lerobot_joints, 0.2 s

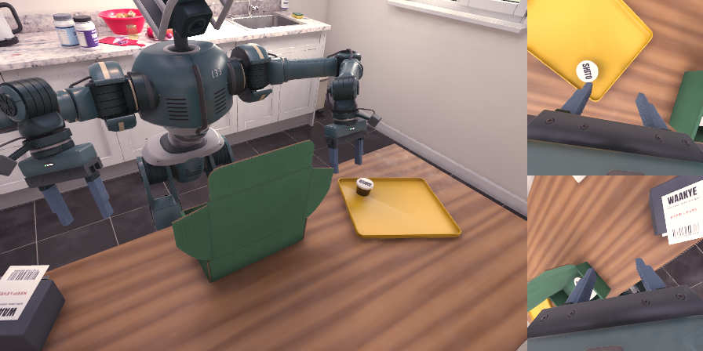R joints 105 76 -78 115 -85 93 -108, 429 -336 1059, 35 9 -93, -48 -84 -26, 70. L joints 99 71 -90 119 -97 84 -131, 444 304 963, 31 0 -95, 0 -100 1, 78. Torso joints 333. Base. Camera 938 -280 1473, -67 42 -61, 51 86 3
{"right_j1.pos": 104.8, "right_j2.pos": 76.2, "right_j3.pos": -78.1, "right_j4.pos": 115.0, "right_j5.pos": -84.8, "right_j6.pos": 93.2, "right_j7.pos": -107.9, "right_grip.pos": 64, "left_j1.pos": 98.9, "left_j2.pos": 71.0, "left_j3.pos": -89.8, "left_j4.pos": 119.5, "left_j5.pos": -96.8, "left_j6.pos": 83.8, "left_j7.pos": -130.9, "left_grip.pos": 71, "t1.pos": 333.2, "forward.pos": 0.0, "left.pos": 0.0, "turn_left.pos": 0.0}

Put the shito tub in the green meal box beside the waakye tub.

{"right_j1.pos": 104.8, "right_j2.pos": 76.1, "right_j3.pos": -78.1, "right_j4.pos": 115.0, "right_j5.pos": -84.8, "right_j6.pos": 93.2, "right_j7.pos": -107.9, "right_grip.pos": 64, "left_j1.pos": 97.4, "left_j2.pos": 74.0, "left_j3.pos": -89.5, "left_j4.pos": 110.8, "left_j5.pos": -94.1, "left_j6.pos": 84.7, "left_j7.pos": -142.8, "left_grip.pos": 71, "t1.pos": 333.2, "forward.pos": -0.1, "left.pos": -0.1, "turn_left.pos": 0.0}
